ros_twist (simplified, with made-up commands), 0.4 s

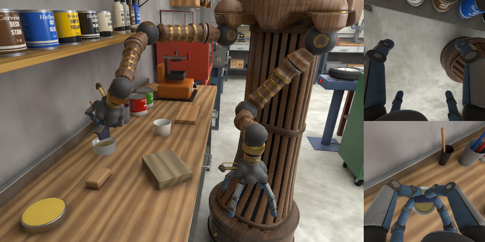R 816 -376 1017, 0 -69 -72, -71 51 -49, 34, tips 0 -22 170, 15 0 167, 12 32 174, -34 -12 174. L 549 229 793, 0 0 -100, 0 -100 0, 195, tips 0 110 179, 110 0 179, 0 -110 179, -110 0 179. Camera 1279 589 1466, -65 -65 -40, -70 71 -1

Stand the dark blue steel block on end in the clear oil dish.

right_twist: {linear: {x: 0.004, y: -0.036, z: -0.038}, angular: {x: 0.05, y: -0.03, z: 0.00}}
right_gripper: {position: 0.019}
right_thumb: {thumb_x: 0.000, thumb_y: 0.000, thumb_z: 0.000}
right_index: {index_x: 0.000, index_y: 0.000, index_z: 0.000}
right_middle: {middle_x: 0.000, middle_y: 0.000, middle_z: 0.000}
right_ring: {ring_x: 0.000, ring_y: 0.000, ring_z: 0.000}
left_twist: {linear: {x: 0.000, y: 0.000, z: 0.000}, angular: {x: 0.00, y: 0.00, z: 0.00}}
left_gripper: {position: 0.195}
left_thumb: {thumb_x: 0.000, thumb_y: 0.000, thumb_z: 0.000}
left_index: {index_x: 0.000, index_y: 0.000, index_z: 0.000}
left_middle: {middle_x: 0.000, middle_y: 0.000, middle_z: 0.000}
left_ring: {ring_x: 0.000, ring_y: 0.000, ring_z: 0.000}
